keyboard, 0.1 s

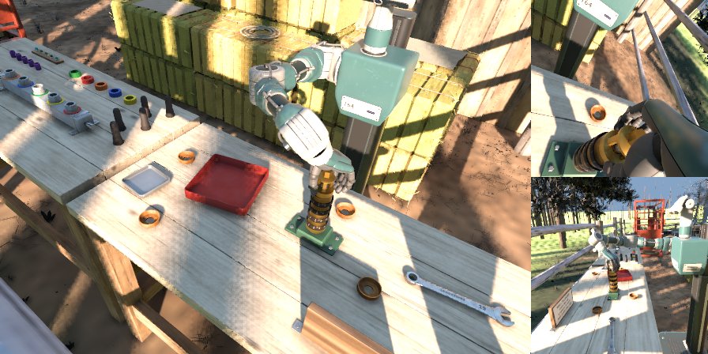R 171 550 616, 0 100 -1, 84 0 54, 43, tips 14 17 124, 22 75 125, 3 75 125, -12 69 122, -28 71 109. Base. Camera 731, 3 65 76, 100 -5 0

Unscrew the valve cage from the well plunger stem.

> e11 z2 thumb 0 -1 0 index 0 2 0 middle 0 1 0 ring 0 2 0 little 0 2 0
